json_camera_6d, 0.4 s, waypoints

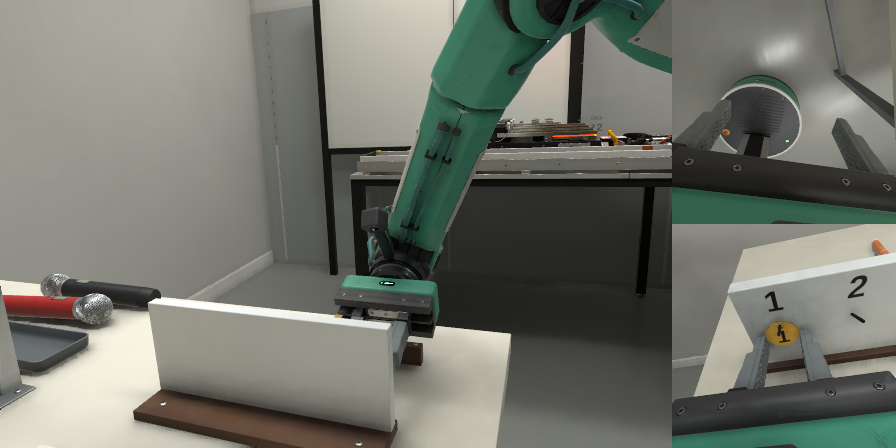R 29 148 516, -33 55 -77, -93 -3 37, 34. L 306 58 232, 6 97 23, -61 -14 78, 110. Base. Camera 322, -6 -97 -23
{"right": {"position": [0.029, 0.148, 0.516], "rotation": [-0.178, -0.833, -0.523, -0.928, -0.035, 0.371], "gripper": 0.034}, "left": {"position": [0.306, 0.058, 0.232], "rotation": [-0.791, 0.187, -0.582, -0.608, -0.143, 0.781], "gripper": 0.110}, "base": [0.000, 0.000, 0.000]}

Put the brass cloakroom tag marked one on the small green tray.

{"right": {"position": [0.038, 0.127, 0.536], "rotation": [-0.180, -0.833, -0.522, -0.927, -0.034, 0.373], "gripper": 0.030}, "left": {"position": [0.306, 0.057, 0.232], "rotation": [-0.791, 0.187, -0.582, -0.608, -0.144, 0.780], "gripper": 0.110}, "base": [0.000, 0.000, 0.000]}
